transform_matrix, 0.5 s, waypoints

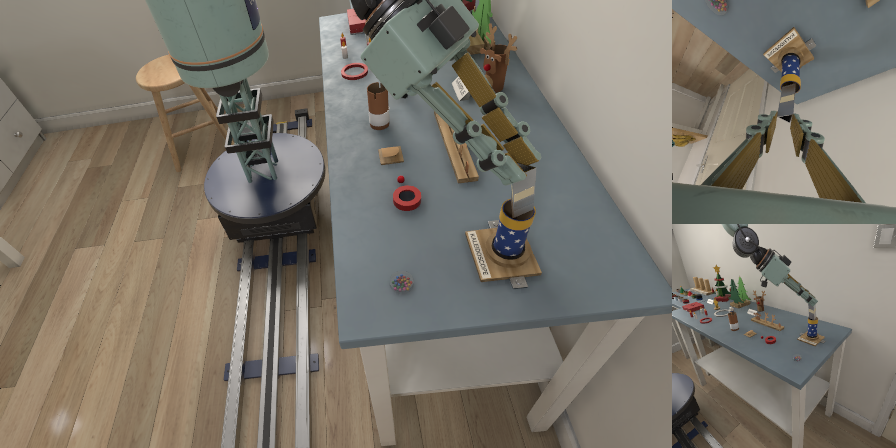R 596 -855 214, 56 -50 -67, 70 71 6, 29. Base. Camera 390 -1290 628, -7 65 -75, 99 -4 -14
matrix: -0.444 0.701 0.558 0.596 0.499 0.710 -0.496 -0.855 -0.744 0.059 -0.665 0.214; gripper: 0.029
base: 0.000 0.000 0.000

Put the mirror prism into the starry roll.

matrix: -0.517 0.709 0.480 0.605 0.521 0.705 -0.481 -0.857 -0.680 0.002 -0.733 0.197; gripper: 0.026
